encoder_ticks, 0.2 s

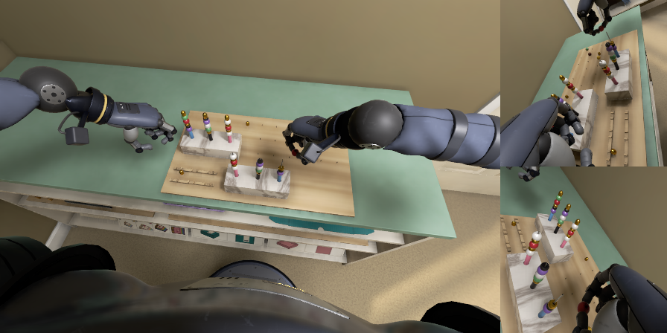R joints 80 46 -93 129 52 -59 53, 428 -58 155, -4 5 -100, 77 64 0, 4, tips 18 33 106, 18 59 108, 6 45 62, -10 42 56, -22 42 51. L joints 109 86 -122 124 102 -45 -24, 399 279 161, -5 -4 -100, -58 81 0, 11, tips 18 -29 106, 18 -65 108, 6 -43 74, -10 -41 66, -22 -39 60. Torso joints 715. Base. Head 8 60. Camera 116 9 609, 50 7 -86, 14 -99 0
2958,2576,991,3513,2643,1382,2646,4,18,33,106,18,59,108,6,45,62,-10,42,56,-22,42,51,3293,3028,657,3461,3209,1539,1776,11,18,-29,106,18,-65,108,6,-43,74,-10,-41,66,-22,-39,60,715,0,0,2048,2141,2729

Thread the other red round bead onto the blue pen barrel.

2981,2552,1003,3528,2690,1375,2616,0,18,37,104,19,52,105,6,45,62,-11,42,56,-21,41,51,3293,3028,657,3462,3207,1539,1778,11,18,-29,107,17,-65,108,6,-43,74,-10,-41,65,-21,-39,59,714,0,0,2048,2141,2728
